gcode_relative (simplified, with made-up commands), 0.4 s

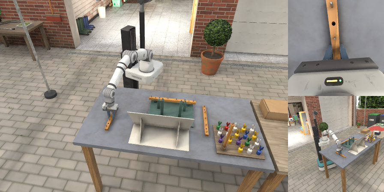R 166 -738 23, 4 -11 -99, -94 -35 1, 23. Base. Camera 974 -1566 1126, -41 67 -62, 86 51 -1

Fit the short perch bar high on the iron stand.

G91 G1 X30.3 Y21.2 Z60.7 A0.0 B0.0 C-9.6 S13.4
